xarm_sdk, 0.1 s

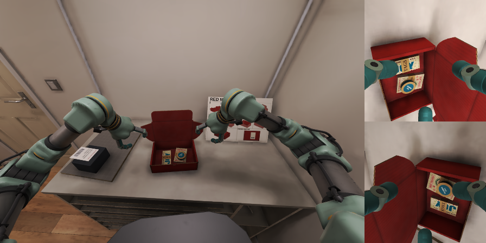R 523 -160 240, 43 17 -89, -81 49 -31, 69, tips 0 -42 146, 36 21 147, -37 21 147. L 524 176 239, 43 -18 -88, 82 49 30, 68, tips 0 42 147, 37 -21 146, -36 -21 147. Base. Camera 113 -4 633, 79 -7 -61, -9 -100 0
right.set_servo_cartesian([523.2, -160.3, 240.1, -160.9, 20.5, -114.3])
right.set_gripper_position(410)
right.move_thumb(0.0, -42.2, 146.2)
right.move_index(36.5, 21.1, 146.5)
right.move_middle(-37.1, 20.9, 146.9)
left.set_servo_cartesian([523.6, 175.9, 239.2, 161.2, 21.0, 114.0])
left.set_gripper_position(406)
left.move_thumb(0.0, 41.8, 146.5)
left.move_index(36.5, -21.2, 146.4)
left.move_middle(-36.4, -20.7, 146.7)
base.move(0.0, 0.0, 0.0)

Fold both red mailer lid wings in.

right.set_servo_cartesian([522.9, -163.4, 239.7, -160.9, 20.6, -114.4])
right.set_gripper_position(411)
right.move_thumb(0.0, -42.3, 146.1)
right.move_index(36.6, 21.0, 146.5)
right.move_middle(-37.3, 21.5, 146.8)
left.set_servo_cartesian([523.6, 173.0, 239.5, 161.1, 20.9, 113.8])
left.set_gripper_position(408)
left.move_thumb(0.0, 41.9, 146.5)
left.move_index(37.5, -21.9, 146.4)
left.move_middle(-36.9, -21.1, 146.7)
